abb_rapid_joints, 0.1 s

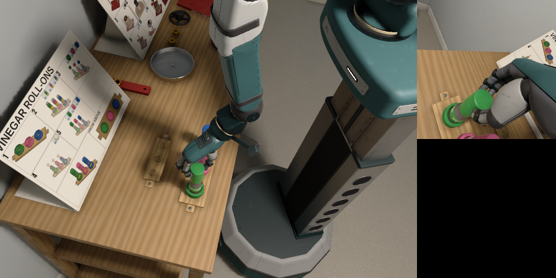R joints -9 73 123 -53 2, 441 80 141, 0 2 -100, 99 14 0, 31, tips 15 24 124, 24 70 125, 6 70 125. Torso joints 971. Base. Camera 577 514 987, -18 -52 -84, -97 22 8
MoveAbsJ [-9.5,72.6,123.2,-53.0,1.9], vmax, fine, tool0;
g_MoveTo 31.1;
Set_thumb [15.3,23.9,124.0];
Set_index [23.7,70.4,125.4];
Set_middle [6.5,69.6,124.6];
Set_torso [970.7];
Set_base [0.0,0.0,0.0];

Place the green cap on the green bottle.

MoveAbsJ [-9.5,75.2,121.2,-53.8,2.6], vmax, fine, tool0;
g_MoveTo 15.9;
Set_thumb [17.1,41.8,119.0];
Set_index [23.0,61.7,123.5];
Set_middle [6.4,61.9,122.4];
Set_base [0.1,0.0,0.0];
